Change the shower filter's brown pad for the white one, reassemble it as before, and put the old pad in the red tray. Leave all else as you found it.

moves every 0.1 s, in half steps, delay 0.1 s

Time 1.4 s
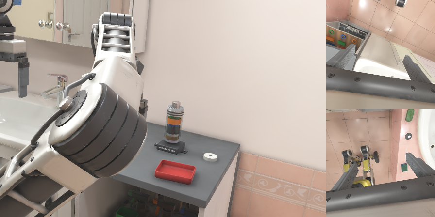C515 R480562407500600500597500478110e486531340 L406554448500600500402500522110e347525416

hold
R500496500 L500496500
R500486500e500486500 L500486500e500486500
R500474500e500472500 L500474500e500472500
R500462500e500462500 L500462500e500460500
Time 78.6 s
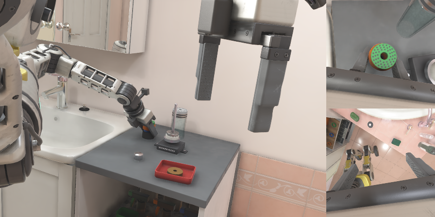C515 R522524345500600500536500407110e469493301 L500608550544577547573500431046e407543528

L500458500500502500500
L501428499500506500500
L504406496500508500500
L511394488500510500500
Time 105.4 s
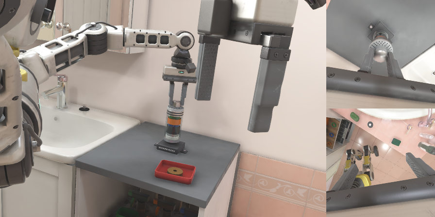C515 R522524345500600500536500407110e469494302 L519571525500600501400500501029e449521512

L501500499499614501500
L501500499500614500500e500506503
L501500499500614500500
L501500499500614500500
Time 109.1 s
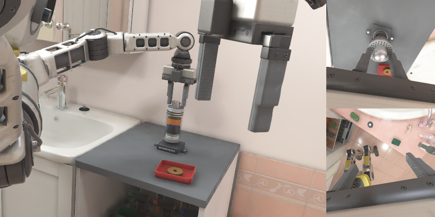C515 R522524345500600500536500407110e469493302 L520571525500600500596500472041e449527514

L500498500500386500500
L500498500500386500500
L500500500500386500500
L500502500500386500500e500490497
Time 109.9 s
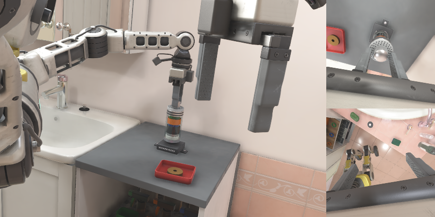C515 R522524345500600500536500407110e469493302 L520571525500600500518500598041e449524513

L499500499500386500500
L499498499500386500500
L500500500499386499500e499494499
L501500501499386499500
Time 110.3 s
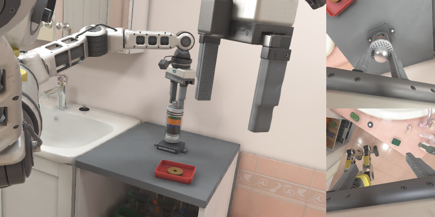C515 R522524345500600500536500407110e469493302 L519571525500600500440500580041e449523513

L500500500500386500500
L500500500500386500500e501490496
L500500500500386500500
L500498500500386500500
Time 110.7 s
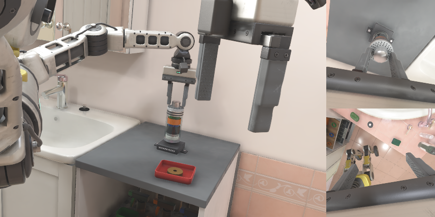C515 R522524345500600500536500407110e469494302 L519571525500600500400500509041e449522512

L500500500500386500500
L500500500500386500500e500488494
L500500500500386500500
L500500500500390500500
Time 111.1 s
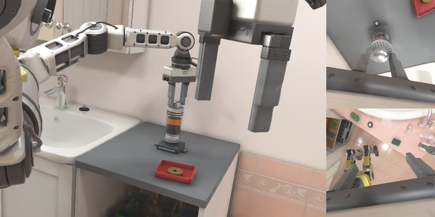C515 R522524345500600500536500407110e469494302 L519571525500600500426500433041e449520511

L500502500500408500500
L500500500500432500500
L500500500500464500500e500492497
L500500500
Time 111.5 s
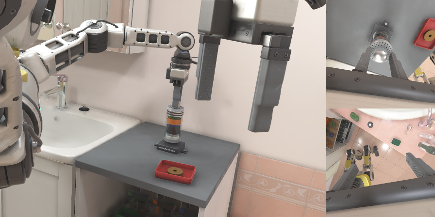C515 R522524345500600500536500407110e469494302 L519571525500600500484500401041e449519511

hold
L500500500500500500460
hold
hold
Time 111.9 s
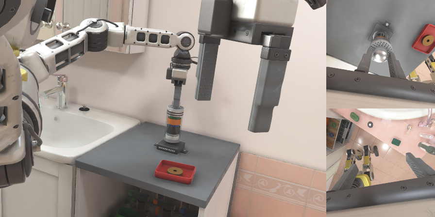C515 R522524345500600500536500407110e469493302 L519571526500600500489500401029e449518511

hold
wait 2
L499498499500524500500
L499500499500550500500
L499500499500580500500
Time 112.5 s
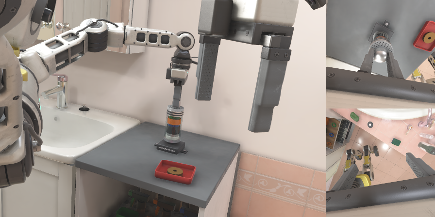C515 R522524345500600500536500407110e469493302 L519571526500600500478500402028e449519511

L500500500500602500500e500506503
L500500500500612500500
L500500500500614500500
L500500500500614500500e500506503
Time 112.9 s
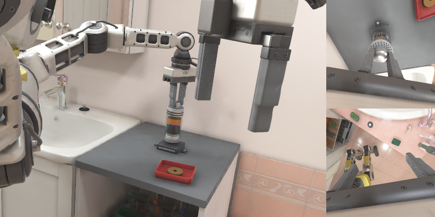C515 R522524345500600500536500407110e469493302 L519571525500600500419500442028e449520512

L500500500500614500500
L500500500500614500500
L500500500500614500500
L500500500500614500500e501504501
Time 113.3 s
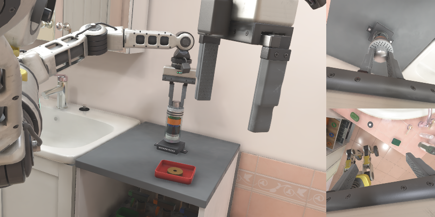C515 R522524345500600500536500407110e469493302 L519571525500600500402500521028e449522513

L501500499500614500500
L501500499500614500500
L501500499500614500500e501504501
L501500499500614500500
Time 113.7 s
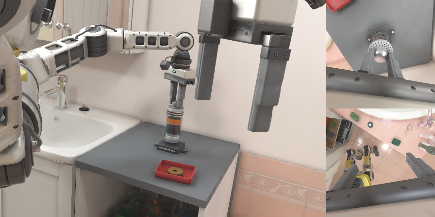C515 R521524345500600500536500407110e469493302 L519571525500600500449500586028e448524513

L501500499500616500500
L501500499500616500500e503504500
L501500499500614500500
L501500499500614500500
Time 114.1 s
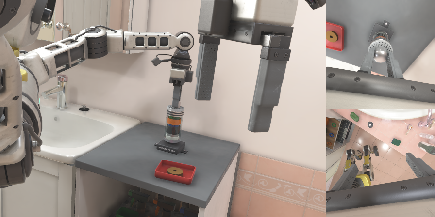C515 R522524345500600500536500407110e469494302 L519572526500600500530500595028e449525514

L501500499500614500500
L501500499500614500500e503502500
L501500499500614500500
L501500499500616500500
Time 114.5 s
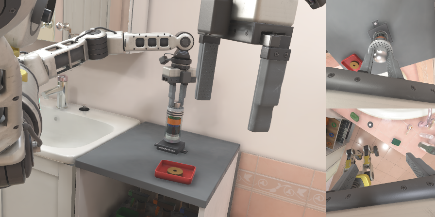C515 R522524345500600500536500407110e469494302 L519572526500600500591500542028e449526514

L501500499500616500500e503500500
L500500497500614500500
L500500497500614500500
L500500497500614500500
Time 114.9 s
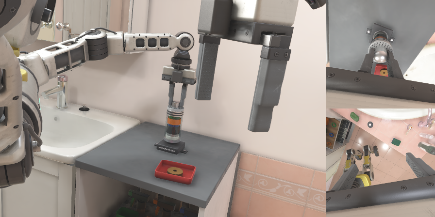C515 R522524345500600500536500407110e469493302 L519572526500600500592500461028e449526514

L500500497500610500500e500502500
L500500497500592500500
L500500497500568500500
L500500497500536500500
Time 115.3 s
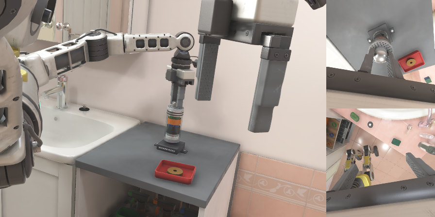C515 R522524345500600500536500407110e469494302 L519572526500600500544500410028e449527514

L500500497500512500500
L500500497500502500500
hold
L500500497500500500512
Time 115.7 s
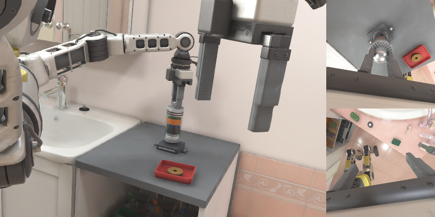C515 R522524345500600500536500407110e469494302 L519572526500600500534500406028e449528514

hold
L500500500
hold
L499500501500496500500
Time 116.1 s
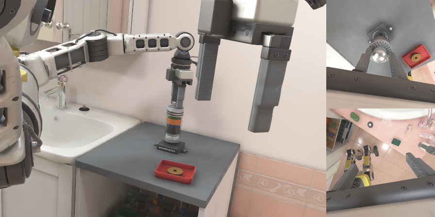C515 R522524345500600500536500407110e469494302 L520572525500600500534500406040e449528514

L500500500500478500500
L500500500500454500500
L500500500500424500500
L500500500500402500500e499492499
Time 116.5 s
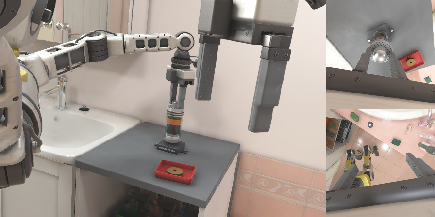C515 R522524345500600500536500407110e469494302 L520572525500600500554500416040e449528514

L500500500500392500500
L500498500500390500500
L500500500500390500500e501494499
L500500500500390500500
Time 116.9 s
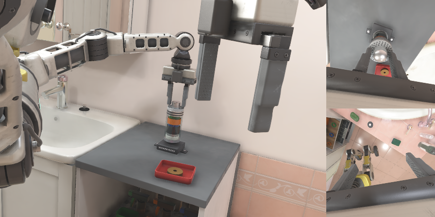C515 R522524345500600500536500407110e469493302 L519572525500600500598500479040e449527514

L500498500500390500500
L500500500500390500500e500494497
L500502500500388500500
L500500500500390500500
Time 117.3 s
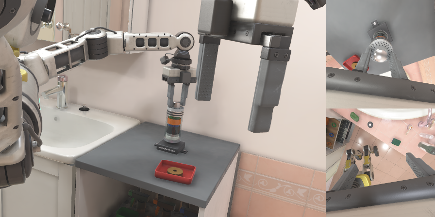C515 R522524345500600500536500407110e469494302 L519572525500600500583500556040e449526514

L500498500500390500500e500492497
L499500501500390500500
L500500500500390500500
L500502500500390500500e500494497
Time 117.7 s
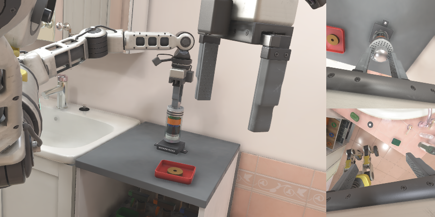C515 R522524345500600500536500407110e469493302 L519571525500600500517500598040e449525513

L500500500500390500500
L500498500499390499500
L500500500499390499500e499492499
L500500500500388500500
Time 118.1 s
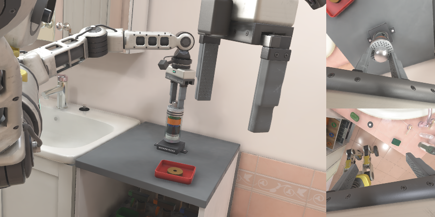C515 R522524345500600500536500407110e469494302 L520571525500600500441500581040e449524513

L501500499500390500500
L500500500500390500500
L500500500500390500500e498490496
L500500500500390500500
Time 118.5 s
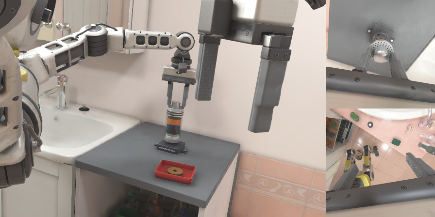C515 R522524345500600500536500407110e469494302 L519572525500600500401500513040e449523513

L500500500500390500500
L500500500500394500500e500494497
L500500500500412500500
L500500500500436500500
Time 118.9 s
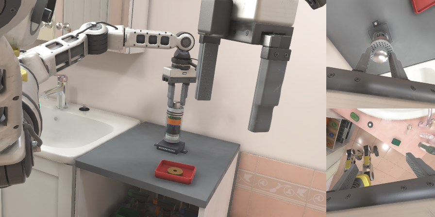C515 R522524345500600500536500407110e469493302 L520572525500600500420500440040e449521512

L500500500500464500500
hold
hold
L500500500500502500460
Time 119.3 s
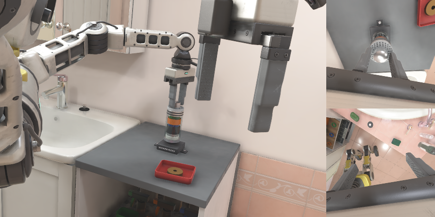C515 R522524345500600500536500407110e469493302 L519572525500600500435500424040e449521512

hold
hold
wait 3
L500500500500522500500
L500500500500546500500e497498500
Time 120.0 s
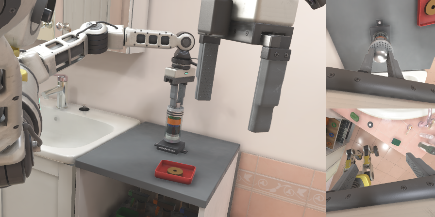C515 R522524345500600500536500407110e469493302 L520572525500600500435500424028e449521512

L500500500500574500500
L500500500500596500500
L500500500500606500500e499506501
L500500500500608500500
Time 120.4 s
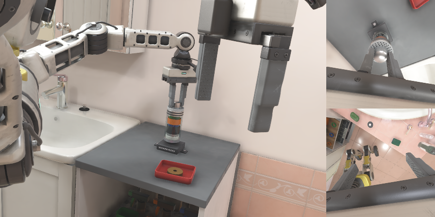C515 R522524345500600500536500407110e469493302 L519572525500600500406500465028e449521512

L500500500500608500500
L500500500500608500500e500504503
L501500501500608500500
L501500501500608500500
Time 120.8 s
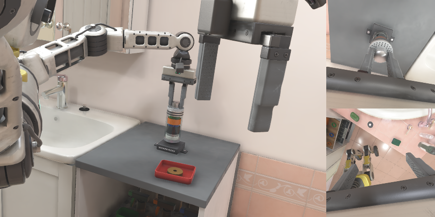C515 R521524345500600500536500407110e469494302 L519572525500600500409500541028e448523513

L503500500500608500500
L503500500500610500500e503502500
L503500500500610500500
L503500500500608500500
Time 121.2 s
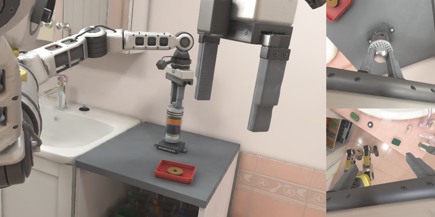C515 R521524345500600500536500407110e469493302 L519572525500600500465500594028e448524513

L503500500500608500500
L501500499500608500500e506500500
L503500497500608500500
L503500497500608500500
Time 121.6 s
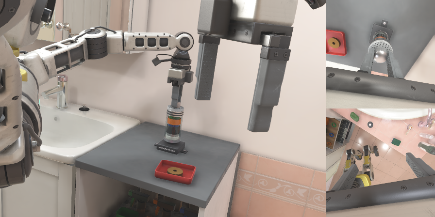C515 R521524345500600500536500407110e469493302 L519572526500600500542500591028e448525514

L503500497500610500500
L503500497500610500500e501500499
L503500497500608500500
L501500496500608500500
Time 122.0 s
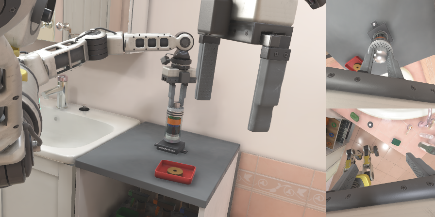C515 R522524345500600500536500407110e469493302 L519572526500600500594500534028e449526514

L501500496500610500500
L501500496500610500500e500502500
L501500496500608500500
L500500497500606500500
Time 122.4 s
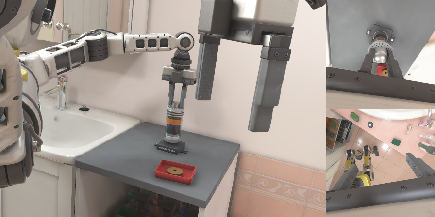C515 R522524345500600500536500407110e469494302 L519572526500600500590500457028e449527514

L501500499500590500500
L501500499500566500500
L500500497500538500500
hold
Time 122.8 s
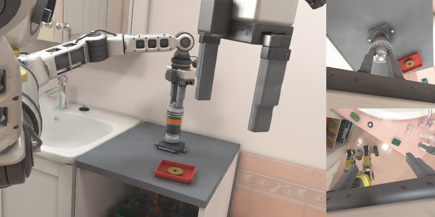C515 R522524345500600500536500407110e469494302 L519572526500600500549500413029e449528514

hold
hold
L501500499500502500519
hold
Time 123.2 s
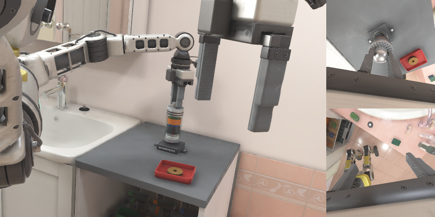C515 R522524345500600500536500407110e469494302 L519572526500600500544500410029e449528515

hold
hold
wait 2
L500486500
L497470500500498500503e500482494
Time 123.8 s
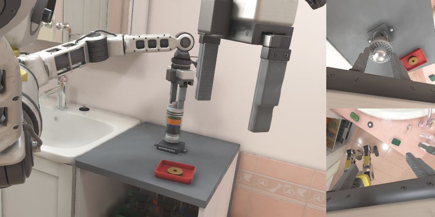C515 R522524345500600500536500407110e469494302 L520572525500600500543500410048e449528514

L496456496500488500500e500474492
L488454492500478500505
L477458484500470500500
L462464476500466500510
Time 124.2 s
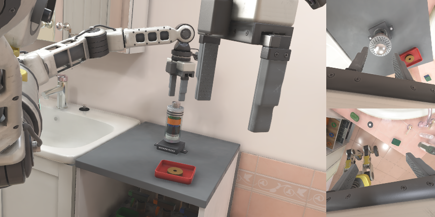C515 R522524345500600500536500407110e469493302 L518564524500600500550500413056e449524513

L445476466500464500500
L434488459500464500510
L433496458499464501500e436496526
L436498458499466501504
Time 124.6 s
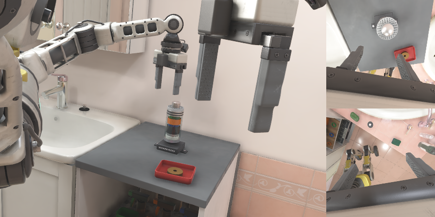C515 R522524345500600500536500407110e469494302 L508559518500600501570500429076e438523519

L450498466499474501500
L466498478499482501500
L485500489
hold
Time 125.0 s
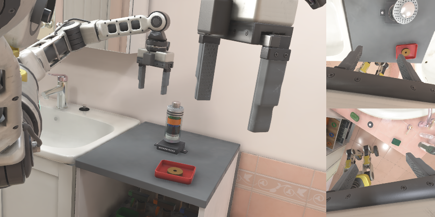C515 R521524345500600500536500407110e469494302 L497558511500600500583500444080e428522522

L500500500
L500500500500500500500
hold
hold
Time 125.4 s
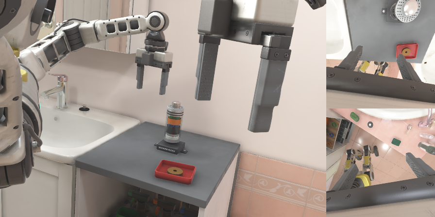C515 R522524345500600500536500407110e469494302 L496558510500600500584500445080e428522522

hold
hold
hold
hold
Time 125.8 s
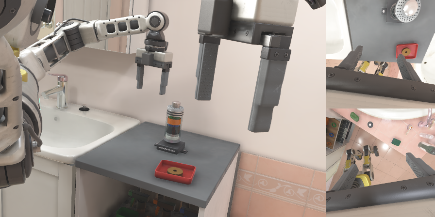C515 R522524345500600500536500407110e469494302 L496558510500600500584500445080e428522522

hold
hold
hold
hold
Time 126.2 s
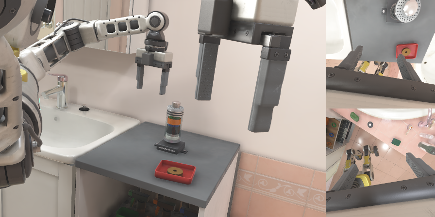C515 R522524345500600500536500407110e469494302 L496558510500600500584500445080e428522522

done
